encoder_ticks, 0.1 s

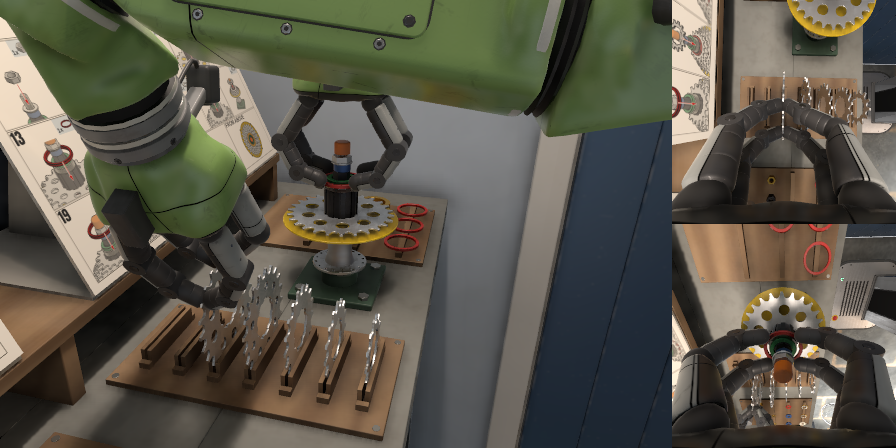R joints -16 -7 69 42 133 130 -31, 515 -73 111, 0 0 -100, -100 0 0, 24, tips 18 -22 130, 18 18 130, -18 18 130, -18 -20 131. L joints 2 9 46 41 69 -120 41, 576 99 90, 0 -47 -88, -100 1 0, 0, tips 18 4 145, 18 -7 146, -18 -7 145, -18 5 145. Torso joints 784. Base. Camera 397 435 300, 22 -89 -41, -97 -24 2
1866,1967,2829,2522,3566,3522,1697,24,18,-22,130,18,18,130,-18,18,130,-18,-20,131,2074,2155,2573,2517,2834,685,2520,0,18,4,145,18,-7,146,-18,-7,145,-18,5,145,784,0,0,2048

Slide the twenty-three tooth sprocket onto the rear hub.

1866,1969,2819,2525,3572,3512,1704,9,18,-21,129,18,15,128,-18,13,128,-18,-13,128,2074,2154,2574,2517,2834,685,2520,0,18,-15,134,18,22,127,-18,22,128,-18,-24,127,784,0,0,2048
